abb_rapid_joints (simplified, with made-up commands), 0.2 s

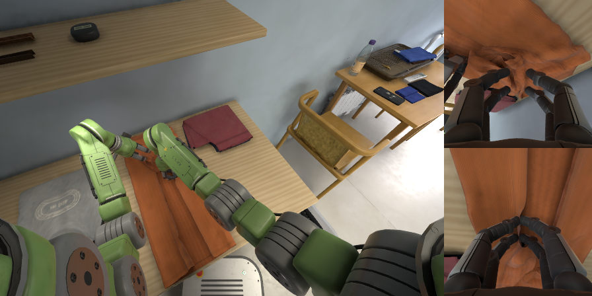R joints -45 36 17 42 143 113 66, 487 210 31, 3 4 -100, -53 85 1, 0, tips 18 -2 146, 18 8 147, -18 9 148, -18 -7 148. L joints 27 0 38 77 158 124 -2, 554 344 91, 37 -21 -90, 47 88 0, 26, tips 18 21 146, 18 -21 146, -18 -21 147, -18 21 147. Torso joints 692. Base. Head 0 54. Camera 106 3 748, 58 0 -81, 0 -100 0
T_ROB_R: MoveAbsJ [-45.0,35.9,17.4,42.2,142.9,113.3,66.1], v10, fine, tool0;
T_ROB_R: g_MoveTo 0.0;
T_ROB_R: Set_thumb [18.2,-1.9,145.8];
T_ROB_R: Set_index [18.4,8.2,147.5];
T_ROB_R: Set_middle [-18.4,9.0,148.2];
T_ROB_R: Set_ring [-18.4,-6.6,148.4];
T_ROB_L: MoveAbsJ [27.4,0.3,38.4,76.8,157.7,124.2,-2.5], v10, fine, tool0;
T_ROB_L: g_MoveTo 25.8;
T_ROB_L: Set_thumb [18.1,20.5,146.5];
T_ROB_L: Set_index [18.4,-21.2,146.3];
T_ROB_L: Set_middle [-18.4,-21.2,146.8];
T_ROB_L: Set_ring [-18.4,20.9,146.6];
Set_torso [691.7];
Set_base [0.0,0.0,0.0];
Set_head [-0.1,54.4];

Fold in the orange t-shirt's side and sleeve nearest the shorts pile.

T_ROB_R: MoveAbsJ [-44.8,35.3,17.7,42.8,143.3,113.4,65.9], v20, fine, tool0;
T_ROB_R: Set_thumb [18.3,30.9,120.9];
T_ROB_R: Set_index [18.4,-41.0,106.0];
T_ROB_R: Set_middle [-18.4,-40.9,105.6];
T_ROB_R: Set_ring [-18.4,44.8,102.9];
T_ROB_L: MoveAbsJ [27.3,0.0,38.4,77.0,157.7,124.3,-2.6], v20, fine, tool0;
T_ROB_L: g_MoveTo 25.6;
T_ROB_L: Set_thumb [18.1,20.1,146.4];
T_ROB_L: Set_index [18.4,-21.4,146.3];
T_ROB_L: Set_middle [-18.4,-21.4,146.7];
T_ROB_L: Set_ring [-18.4,21.0,146.5];
Set_base [-0.1,0.0,0.0];
